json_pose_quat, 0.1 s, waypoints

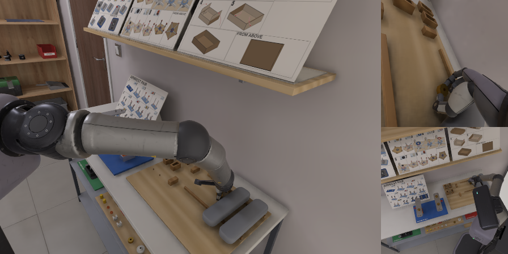R 367 -548 8, 0 0 -100, 98 -20 0, 11, tips 14 22 90, 15 55 91, 5 37 59, -8 34 53. Base. Camera -293 -483 655, 88 9 -47, 13 -99 5
{"arm": {"position": [0.367, -0.548, 0.008], "rotation": [0.001, 0.774, 0.633, -0.001], "gripper": 0.011, "thumb": [0.014, 0.022, 0.090], "index": [0.015, 0.055, 0.091], "middle": [0.005, 0.037, 0.059], "ring": [-0.008, 0.034, 0.053]}, "base": [0.000, 0.000, 0.000]}

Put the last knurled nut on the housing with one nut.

{"arm": {"position": [0.372, -0.543, 0.023], "rotation": [0.002, 0.775, 0.632, 0.003], "gripper": 0.000, "thumb": [0.014, 0.028, 0.089], "index": [0.016, 0.048, 0.089], "middle": [0.005, 0.037, 0.057], "ring": [-0.008, 0.034, 0.051]}}
